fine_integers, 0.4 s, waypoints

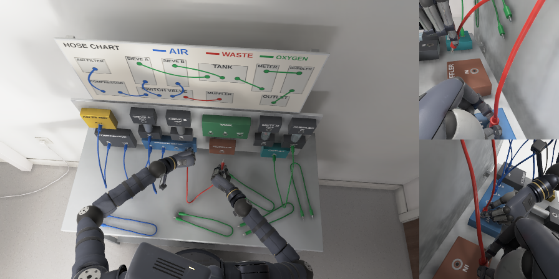R 532 -184 134, 95 -17 -27, 18 98 0, 2, tips 15 33 124, 16 55 126, 7 45 63, -10 43 56, -22 42 51. L 624 -38 97, 76 -12 -64, 16 99 0, 1, tips 17 -34 124, 16 -56 126, 6 -45 63, -10 -43 56, -22 -42 51. Base. Camera 69 -112 1442, 42 -2 -91, -5 -100 -1
53189,-18387,13359,1621,18433,-1254,178,1529,3346,12367,1616,5545,12576,669,4504,6309,-994,4315,5562,-2196,4216,5054,62393,-3811,9745,1765,22619,-855,129,1736,-3415,12383,1645,-5608,12566,627,-4480,6266,-1030,-4281,5576,-2192,-4177,5083,0,0,0

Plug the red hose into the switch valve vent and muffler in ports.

53479,-18344,13204,1616,18466,-1254,0,1868,6077,11142,2206,2442,10875,667,4504,6297,-1006,4337,5550,-2142,4171,5087,62408,-3869,9689,1776,22635,-849,0,1869,-6309,11084,2199,-2515,10962,623,-4483,6258,-1052,-4311,5565,-2150,-4175,5074,27,-2,1
